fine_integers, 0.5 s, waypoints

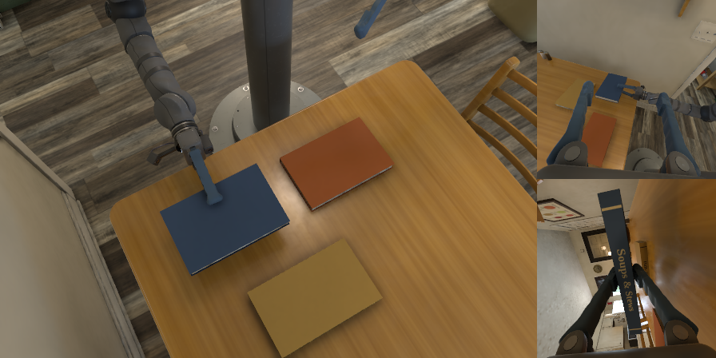R 588 -259 839, 98 19 -6, -6 -1 -100, 24. L 429 26 1182, 40 -83 -40, -90 -43 0, 124. Camera 994 -210 1806, -40 7 -91, 24 97 -3
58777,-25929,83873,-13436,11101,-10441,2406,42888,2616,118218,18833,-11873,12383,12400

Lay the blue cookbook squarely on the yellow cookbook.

71832,-14045,83399,-13481,10983,-10283,77,42843,2619,118219,18818,-11880,12377,12400
